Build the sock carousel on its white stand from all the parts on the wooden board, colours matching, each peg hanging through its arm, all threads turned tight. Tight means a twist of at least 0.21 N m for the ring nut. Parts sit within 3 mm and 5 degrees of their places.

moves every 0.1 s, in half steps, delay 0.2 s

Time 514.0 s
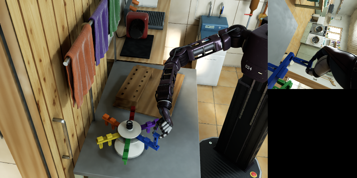C540 R529726441438553442567497426012t513522604i513556605m505538553r492536547l482536543e562694545

R504510500
R503508501
R503498501
hold
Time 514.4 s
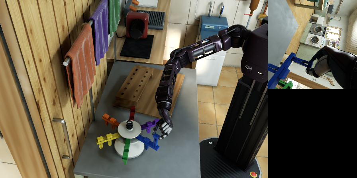C540 R529728441438552441567496426012t512522604i513556605m505538553r492536547l482536543e563696544

hold
hold
hold
hold
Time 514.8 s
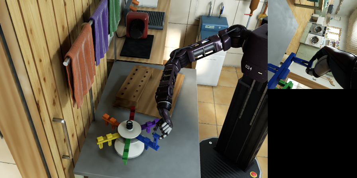C540 R529728441438552441567496426012t513522604i513556605m505538553r492536547l482536543e562696545

R502496499
R502492499503500501500
R503490498511498498500
R503490498518498495500
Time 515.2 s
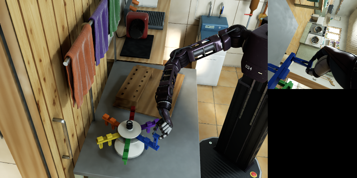C540 R529728441438552441567496426012t513522604i513556605m505538553r492536547l482536543e562696545

R502494496517498496500
R502498499
hold
hold
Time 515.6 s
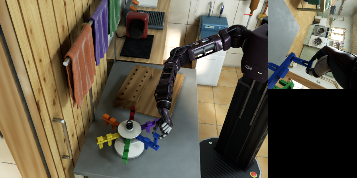C540 R529727441440559446568502427012t513522604i513556605m505538553r492536547l482536543e562692542

R503500501
hold
hold
hold
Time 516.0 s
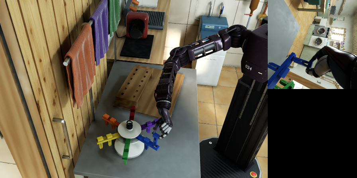C540 R528727441440559446568502427012t513522604i513556605m505538553r492536547l482536543e562692542

hold
R503498498
hold
R503502498
R504506500
R504510500
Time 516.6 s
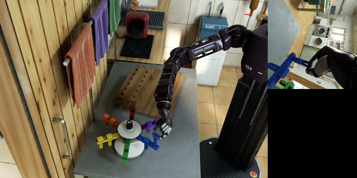C540 R528727441440559446568502427012t513522604i513556605m505538553r492536547l482536543e562692541

R503510501
R502510499
R502510499
hold
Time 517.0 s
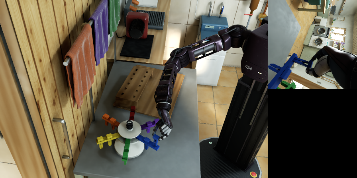C540 R528729441440559446568502427012t513522604i513556605m505538553r492536547l482536543e562693541

hold
R504498500
hold
hold
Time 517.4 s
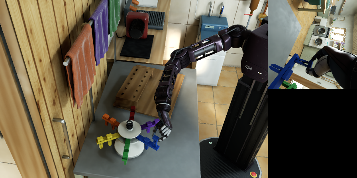C540 R528730441440559446568502427012t513522604i513556605m505538553r492536547l482536543e563694541

R503514501
R503532501
R503544501
R502542499
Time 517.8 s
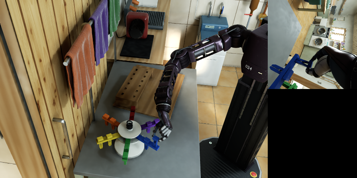C540 R529732441440559446568502427012t513522604i513556605m505538553r492536547l482536543e563695541

R503536501
R504530500
R504518500
R504510500t501510497i501490497
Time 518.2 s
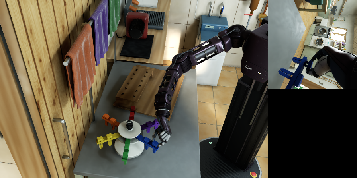C540 R528741441440559446568502427012t513522604i513556605m505538553r492536547l482536543e566701539

R503504498t500503499i500496499
Rt500499500i500501500
Rt500497500i500503500
R503498501t500496500i500505500
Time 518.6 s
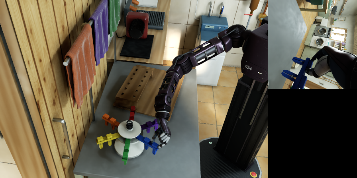C540 R529743440440559446568502427014t513521604i513557605m505538553r492536547l482536543e566702538

hold
Ri500502500
Rt500498500i500501500m500499504r500498502l500500502
Rm500500505r500498506l500499503
Ri500501500m500500505r500499504l501498505
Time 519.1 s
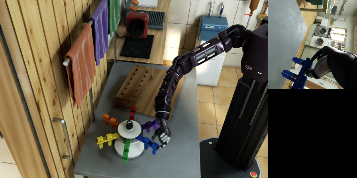C540 R529743440440559446568502427020t513517604i513561605m505538553r492536547l482536543e566702538

Rm500500505r500500503l500499503
Rm500499504r500500502l501498503
Rm500499504l500499503
Rr500500502
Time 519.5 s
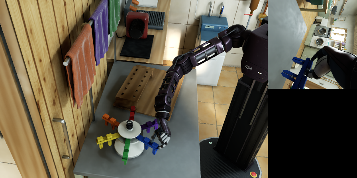C540 R528742440440559446568502427021t513516604i513562605m505537559r492534552l482534547e566702538

R503486501r500500502
R503464501
R505436504t500487500i500513500e477456519
R506412513502504496500t500486500i500514500
